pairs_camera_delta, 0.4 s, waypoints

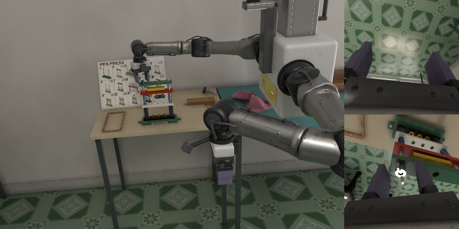R -160 -187 1767, 8 89 44, 88 -27 38, 46. L 144 158 956, 8 89 45, -2 -45 89, 94. Base. Camera 1628, -8 -89 -45

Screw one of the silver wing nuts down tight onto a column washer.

R: position x=+0 y=+0 z=+0 rotation rx=+0.0 ry=-0.9 rz=-0.6 grip=-46 | L: position x=+0 y=+0 z=+0 | base forward=+0 left=+0 turn_left=+0.0
